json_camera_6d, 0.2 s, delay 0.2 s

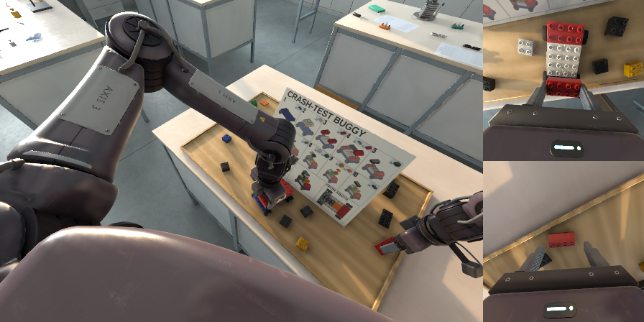R 461 242 572, 0 57 82, -92 32 -22, 80. L 75 118 640, 1 56 83, 51 71 -49, 63. Base. Head 21 55. Camera 683, 0 -56 -83
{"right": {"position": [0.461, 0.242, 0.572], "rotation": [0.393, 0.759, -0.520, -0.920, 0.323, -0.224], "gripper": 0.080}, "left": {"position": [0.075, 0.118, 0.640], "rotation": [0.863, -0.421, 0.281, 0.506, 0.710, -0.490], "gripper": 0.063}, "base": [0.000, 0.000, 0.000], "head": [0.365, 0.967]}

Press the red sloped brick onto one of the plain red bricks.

{"right": {"position": [0.465, 0.243, 0.574], "rotation": [0.408, 0.755, -0.513, -0.913, 0.340, -0.226], "gripper": 0.080}, "left": {"position": [0.075, 0.118, 0.640], "rotation": [0.861, -0.420, 0.285, 0.508, 0.710, -0.488], "gripper": 0.051}, "base": [0.000, 0.000, 0.000], "head": [0.364, 0.967]}
